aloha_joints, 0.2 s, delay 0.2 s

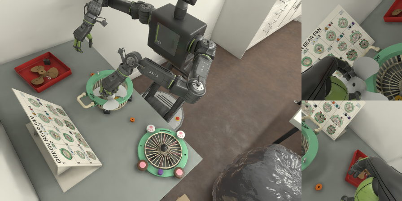R joints 81 76 -63 123 72 -81 46, 440 -314 195, -2 0 -100, 100 0 -2, 50, tips 15 14 124, 23 79 125, 7 80 125, -10 40 65, -21 39 59. L joints 90 27 -77 97 63 -78 50, 542 30 189, 1 0 -100, -94 35 -1, 31, tips 15 -23 124, 23 -69 125, 6 -68 125, -10 -43 56, -22 -42 51. Torso joints 359. Base. Camera 921 536 962, -50 -35 -79, -68 72 12
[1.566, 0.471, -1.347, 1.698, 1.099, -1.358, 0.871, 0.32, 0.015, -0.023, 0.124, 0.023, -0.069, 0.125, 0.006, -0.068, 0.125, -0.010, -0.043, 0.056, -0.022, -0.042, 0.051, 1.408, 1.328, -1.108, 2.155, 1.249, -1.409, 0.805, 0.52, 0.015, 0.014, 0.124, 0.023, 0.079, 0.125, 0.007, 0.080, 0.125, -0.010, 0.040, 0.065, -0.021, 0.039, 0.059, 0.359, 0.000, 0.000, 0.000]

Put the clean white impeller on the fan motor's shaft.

[1.579, 0.316, -1.366, 1.790, 1.057, -1.453, 1.068, 0.16, 0.017, -0.045, 0.118, 0.022, -0.058, 0.122, 0.006, -0.058, 0.121, -0.010, -0.044, 0.056, -0.022, -0.042, 0.051, 1.409, 1.327, -1.108, 2.155, 1.249, -1.411, 0.807, 0.52, 0.015, 0.014, 0.124, 0.024, 0.080, 0.125, 0.007, 0.080, 0.125, -0.010, 0.040, 0.066, -0.021, 0.039, 0.059, 0.359, 0.000, 0.000, 0.000]
